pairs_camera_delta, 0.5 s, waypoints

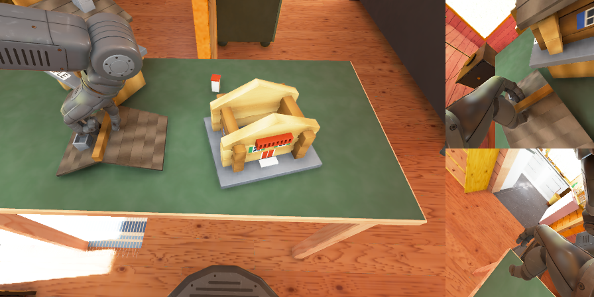R 422 30 383, 0 56 83, 22 81 -54, 50, tips 15 14 125, 24 79 125, 7 79 125, -10 40 66, -22 39 60. L -266 -49 494, 1 55 84, 100 -5 3, 27, tips 15 -25 124, 24 -67 125, 6 -67 125, -10 -40 66, -22 -39 60. Base. Camera 458, 0 -55 -83

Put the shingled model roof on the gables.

R: position x=+0 y=+0 z=+0 grip=-1 thumb thumb_x=+0 thumb_y=+0 thumb_z=+0 index index_x=+0 index_y=+0 index_z=+0 middle middle_x=+0 middle_y=+0 middle_z=+0 ring ring_x=+0 ring_y=+0 ring_z=-1 little little_x=+0 little_y=+0 little_z=+0 | L: position x=+0 y=+1 z=+1 rotation rx=+0.1 ry=+0.0 rz=+0.0 grip=-11 thumb thumb_x=+0 thumb_y=-9 thumb_z=+0 index index_x=+0 index_y=+5 index_z=+0 middle middle_x=+0 middle_y=+6 middle_z=+0 ring ring_x=+0 ring_y=-1 ring_z=+0 little little_x=+0 little_y=+0 little_z=-1 | base forward=+0 left=+0 turn_left=+0.0
